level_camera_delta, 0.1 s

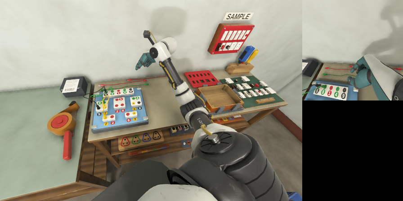R -61 395 585, -65 73 -20, -7 21 98, 5, tips 15 32 124, 15 61 125, 6 44 75, -10 40 67, -22 39 60. Base. Head -38 46. Camera 578, 4 77 64, 100 -5 0

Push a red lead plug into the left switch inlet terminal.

R536501529502527495501t500500500i500501500m500500500r500500500l500500500 B500500500
